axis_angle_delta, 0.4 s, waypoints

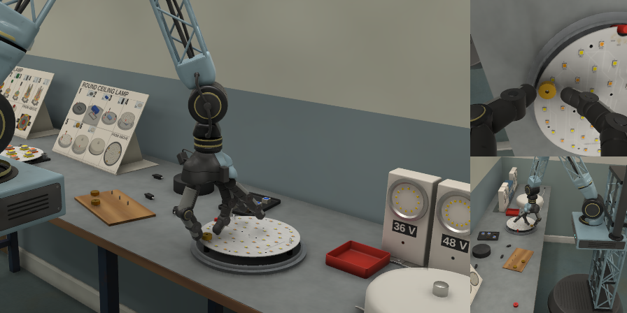R 460 -226 66, 0 -1 -100, 97 -25 0, 30, tips 0 -28 176, 30 124 157, 0 25 178, -30 124 157. Camera -480 -1001 570, 77 58 -27, 61 -80 2

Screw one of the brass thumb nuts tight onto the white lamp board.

position: -0.1 0.3 0.0; rotation: 0.01 0.00 1.00 52.8; gripper: 2.9; thumb: 0.0 0.0 0.0; index: 0.0 0.0 0.0; middle: 0.0 0.0 0.0; ring: 0.0 0.0 0.0
